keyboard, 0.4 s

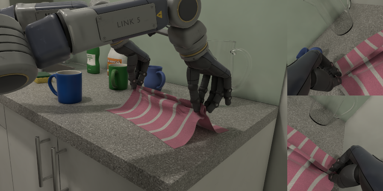R 138 171 553, 0 100 0, 80 0 61, 0, tips 15 36 125, 21 48 125, 4 47 125, -12 47 121, -28 91 109. L -14 172 752, 0 100 0, -79 0 -61, 0, tips 15 -37 125, 22 -50 126, 4 -50 125, -12 -47 122, -28 -49 109. Camera 245, 1 27 96, 100 -4 0

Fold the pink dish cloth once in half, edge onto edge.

R> d13 r72 w9 L> d13 r71 w10
